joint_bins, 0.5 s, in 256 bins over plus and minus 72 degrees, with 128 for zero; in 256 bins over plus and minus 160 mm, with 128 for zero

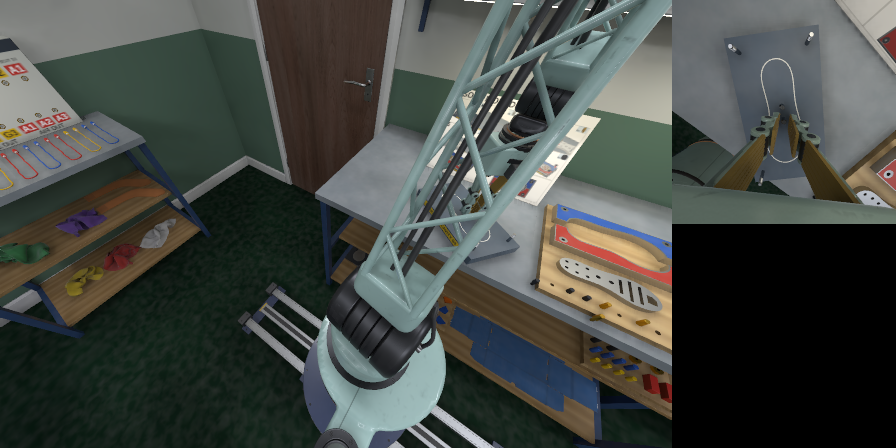R joints 100 19 133 0 28 -44, -60 -504 69, 0 0 -100, -83 -55 0, 19. Torso joints 21. Base. Camera 23 147 595, 36 -52 -77, -83 -56 0

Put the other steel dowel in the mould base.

128 126 127 128 130 128 27 128 128 128 128
